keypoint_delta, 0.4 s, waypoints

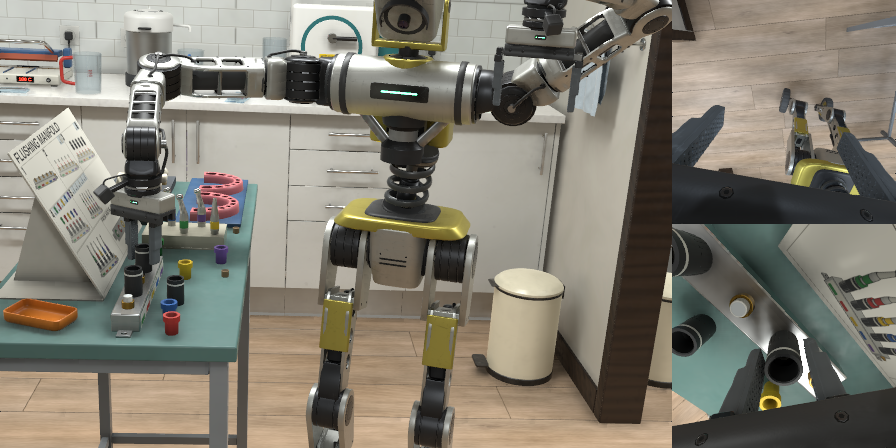R -327 562 1519, 0 100 0, -90 0 45, 38. L 341 236 1457, 0 100 0, -96 0 27, 110. Base. Camera 626, 1 30 95, 100 -5 0

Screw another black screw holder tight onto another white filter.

R500499500499501553501501446 L500500500 B500500500
